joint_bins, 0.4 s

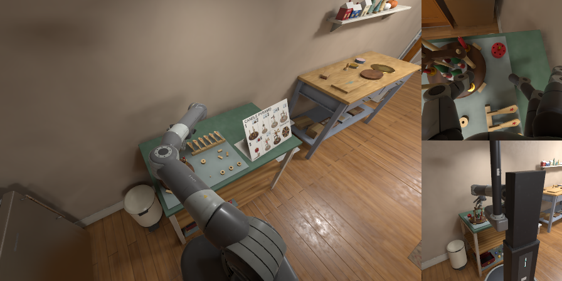R joints -30 93 -82 70 73 126 -84, 748 87 152, 4 55 -83, 100 -2 4, 75, tips 0 -50 176, 30 123 159, 0 48 178, -30 124 158. Torso joints 844. Base. Camera 15 129 953, 64 -24 -73, -35 -94 0

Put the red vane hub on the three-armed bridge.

124 136 116 86 160 93 188 127 128 128 128 128 129 127 128 128 128 128 128 128 128 128 128 128
